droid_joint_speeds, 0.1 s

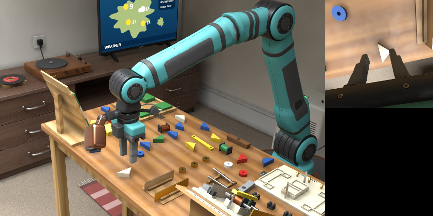R joints 1 20 89 0 71 -6, 840 -18 62, -1 0 -100, -9 100 0, 40. Base. Camera 1343 897 702, -51 -75 -42, -83 55 3

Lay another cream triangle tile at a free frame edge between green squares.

[-0.02, 0.02, -0.01, 0.00, -0.01, 0.02, 0.64, 0.000, 0.000, 0.00]
